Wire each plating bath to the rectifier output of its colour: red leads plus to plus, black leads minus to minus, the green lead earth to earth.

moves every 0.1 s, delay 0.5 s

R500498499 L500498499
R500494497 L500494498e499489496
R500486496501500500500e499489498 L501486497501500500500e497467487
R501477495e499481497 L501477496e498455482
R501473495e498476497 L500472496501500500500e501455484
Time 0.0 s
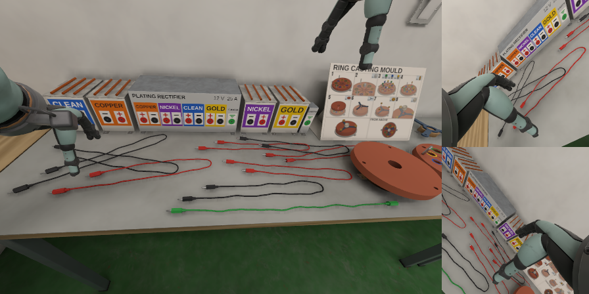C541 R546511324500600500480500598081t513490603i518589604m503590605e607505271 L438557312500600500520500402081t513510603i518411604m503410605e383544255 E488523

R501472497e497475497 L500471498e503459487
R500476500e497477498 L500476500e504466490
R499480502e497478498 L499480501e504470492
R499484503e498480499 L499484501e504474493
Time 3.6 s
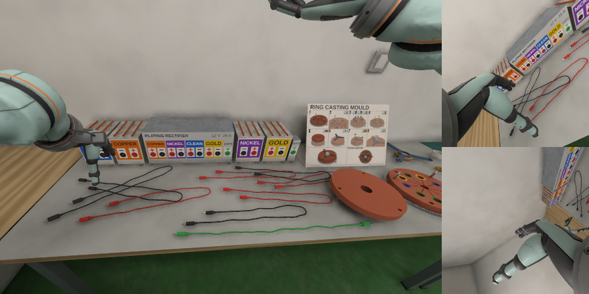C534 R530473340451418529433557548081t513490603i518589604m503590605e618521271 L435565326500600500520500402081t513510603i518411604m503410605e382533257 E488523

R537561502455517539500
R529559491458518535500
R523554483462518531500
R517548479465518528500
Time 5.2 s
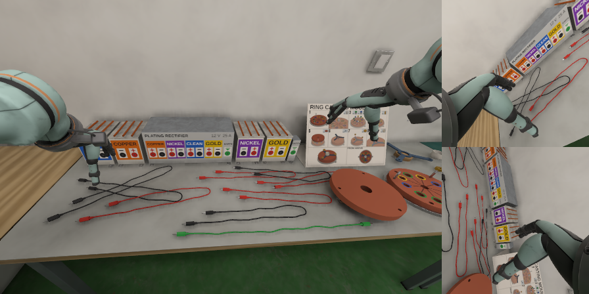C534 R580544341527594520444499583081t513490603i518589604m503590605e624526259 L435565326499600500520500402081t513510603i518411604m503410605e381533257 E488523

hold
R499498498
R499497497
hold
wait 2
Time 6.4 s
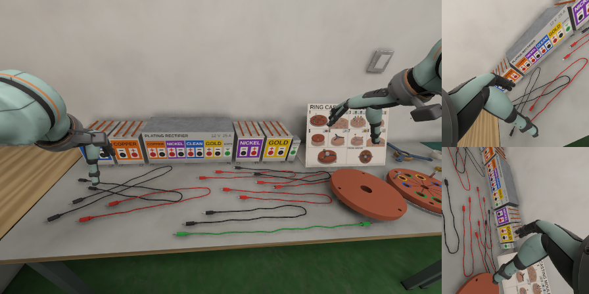C534 R580544340525596516446500584081t513490603i518589604m503590605e624526259 L435565326499600500520500402081t513510603i518411604m503410605e381533257 E488523

Li499500500m501504488
Lm500502494
Lm500500495
Rm500498500
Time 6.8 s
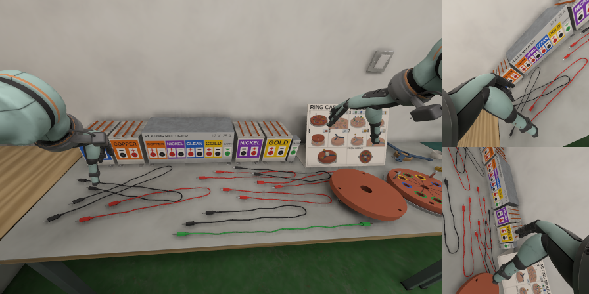C534 R580544340525596516446500584081t513490603i518589604m503590605e624526259 L435565326499600500520500402065t513510603i514411604m504455585e381533257 E488523

Ri498500500m500484499
Ri497500500m500463488
Ri496500500m501453468
Ri497500500m502464463
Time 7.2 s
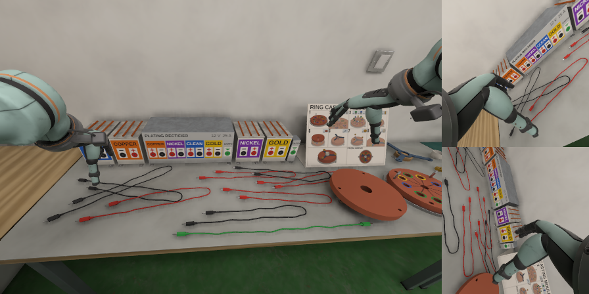C534 R580544340525596516446500584081t513490603i518589604m503590605e624526259 L435565326499600500520500402060t513511603i513411604m505464564e381533257 E488523

Rm501484472
Ri499500500m501496488
Rm500499494
Rm500500496
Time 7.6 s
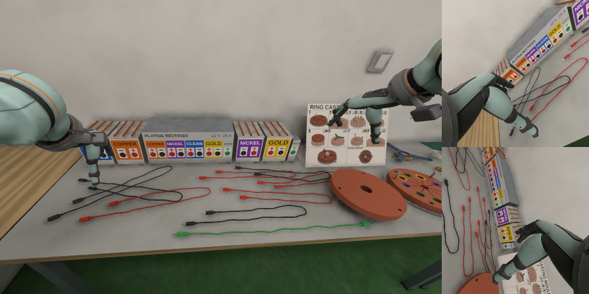C534 R580544340525596516446500584073t513490603i516589604m503562599e624526259 L435565326499600500520500402061t513511603i513411604m505463562e381533257 E488523

Rm500500497 L493500496500501500500
L483501490500503502500
R499497498 L471503484500505504500
L462506479499507505500
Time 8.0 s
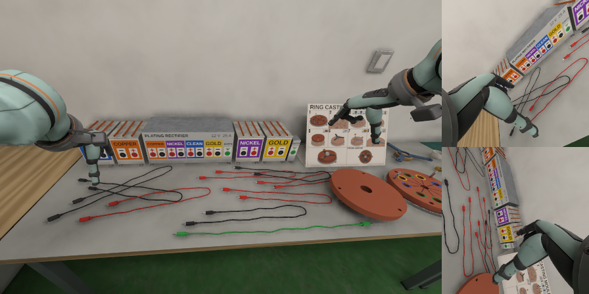C534 R580544340525596516446500584061t513489603i513589604m505537566e624526259 L435565326499600500520500402061t513511603i513411604m505463562e381533257 E488523

L457508477499508506500
L456511476499509507500
L457513477499508507500
L458515477500508507500
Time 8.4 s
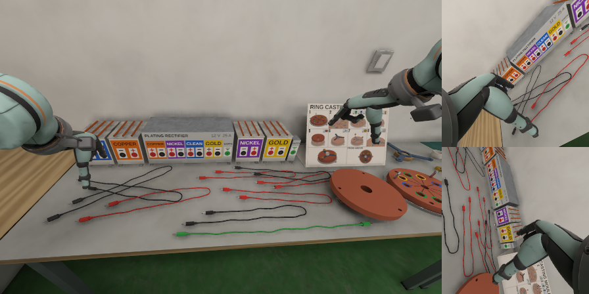C534 R580544340524596516446500584061t513489603i513589604m505537563e624526258 L430565324497600500517500401061t513511603i513411604m505463562e379534254 E488523

L459517477500508507500
L458518477500508507500
L460519478500508506500
L462521480500507506500
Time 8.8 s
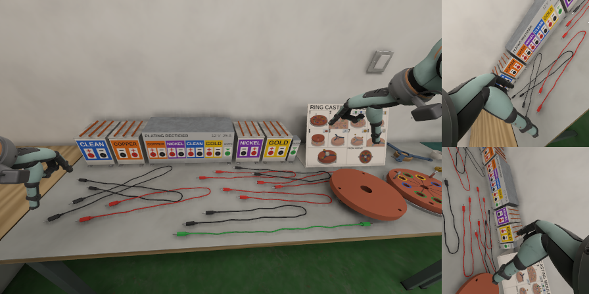C534 R580544340525596516446500584061t513489603i513589604m505537563e625526259 L411570314488599500504501400061t513511603i513411604m505463562e371536236 E488523

L469518483500506505500
L478513487500504504500
L487507492500502502500
L495502497
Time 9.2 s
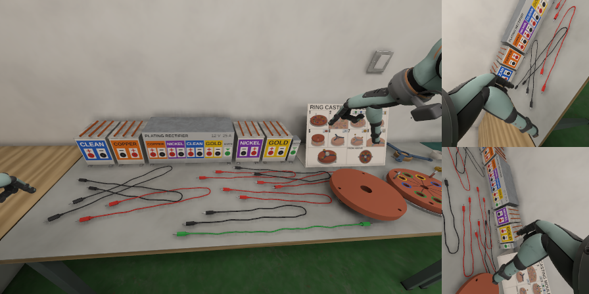C534 R580544340525596516446500584061t513489603i513589604m505537563e624526259 L389580304477597503490501400061t513511603i513411604m505463562e369531211 E488523

hold
hold
hold
hold
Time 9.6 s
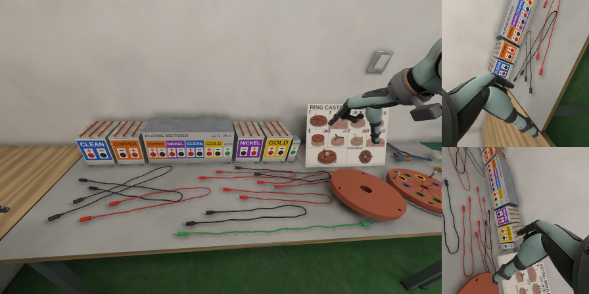C534 R580544340525596516446500584061t513489603i513589604m505537563e624526259 L379586299471596505484500401061t513511603i513411604m505463562e371527204 E488523

hold
L501497498
hold
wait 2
E510503
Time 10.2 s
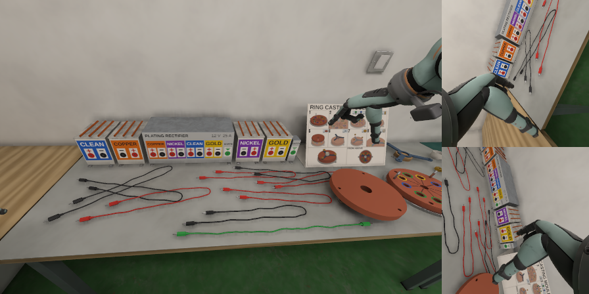C534 R580544340525596516446500584061t513489603i513589604m505537563e624526259 L378587298471596505484500401061t513511603i513411604m505463562e371527203 E488523

E535511
E568522
E596530
E607534
E599531
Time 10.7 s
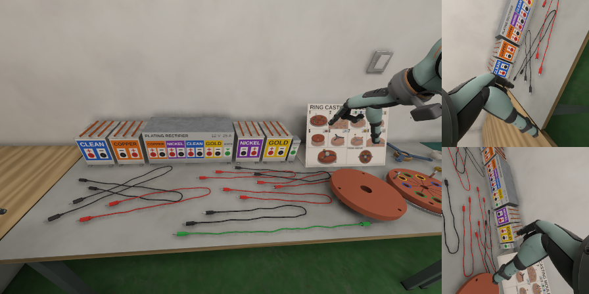C534 R580544340525596516446500584061t513489603i513589604m505537563e624526259 L379586298471596505483500401061t513511603i513411604m505463562e371527203 E488523

E572523
hold
hold
hold
